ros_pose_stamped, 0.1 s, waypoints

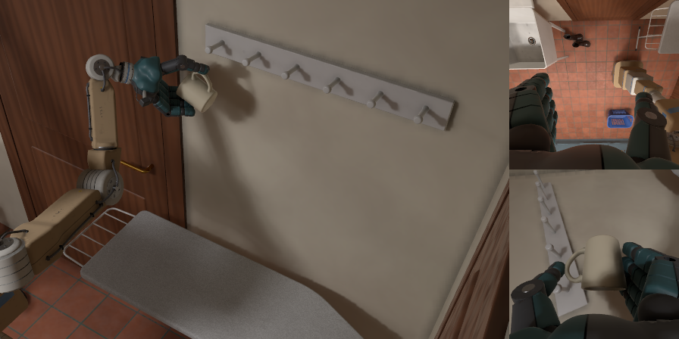R 735 -278 1591, 64 -70 -32, -6 36 -93, 106, tips 0 -69 180, 43 63 184, 14 63 184, -14 63 184, -43 63 184. L 377 615 1575, 0 0 -100, 0 -100 0, 156, tips 0 97 180, 43 -93 183, 14 -93 183, -14 -93 183, -43 -93 183. Camera -400 -1083 2481, 67 35 -66, 49 -87 5
right_pose: {position: {x: 0.7351, y: -0.2782, z: 1.5907}, orientation: {x: -0.215, y: 0.782, z: -0.521, w: 0.265}}
right_gripper: {position: 0.1062}
right_thumb: {thumb_x: 0.0000, thumb_y: -0.0693, thumb_z: 0.1802}
right_index: {index_x: 0.0427, index_y: 0.0627, index_z: 0.1837}
right_middle: {middle_x: 0.0142, middle_y: 0.0627, middle_z: 0.1837}
right_ring: {ring_x: -0.0142, ring_y: 0.0627, ring_z: 0.1837}
right_little: {little_x: -0.0427, little_y: 0.0626, little_z: 0.1837}
left_pose: {position: {x: 0.3773, y: 0.6151, z: 1.5752}, orientation: {x: -1.000, y: 0.002, z: 0.001, w: 0.001}}
left_gripper: {position: 0.1564}
left_thumb: {thumb_x: 0.0000, thumb_y: 0.0966, thumb_z: 0.1802}
left_index: {index_x: 0.0427, index_y: -0.0934, index_z: 0.1834}
left_middle: {middle_x: 0.0142, middle_y: -0.0934, middle_z: 0.1834}
left_ring: {ring_x: -0.0142, ring_y: -0.0934, ring_z: 0.1834}
left_little: {little_x: -0.0427, little_y: -0.0934, little_z: 0.1834}

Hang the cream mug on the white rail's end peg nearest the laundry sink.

right_pose: {position: {x: 0.7380, y: -0.2718, z: 1.6394}, orientation: {x: -0.252, y: 0.754, z: -0.548, w: 0.262}}
right_gripper: {position: 0.0921}
right_thumb: {thumb_x: 0.0000, thumb_y: -0.0448, thumb_z: 0.1802}
right_index: {index_x: 0.0427, index_y: 0.0517, index_z: 0.1837}
right_middle: {middle_x: 0.0142, middle_y: 0.0518, middle_z: 0.1837}
right_ring: {ring_x: -0.0142, ring_y: 0.0518, ring_z: 0.1837}
right_little: {little_x: -0.0427, little_y: 0.0517, little_z: 0.1837}
left_pose: {position: {x: 0.3766, y: 0.6149, z: 1.5751}, orientation: {x: -1.000, y: 0.001, z: 0.000, w: 0.001}}
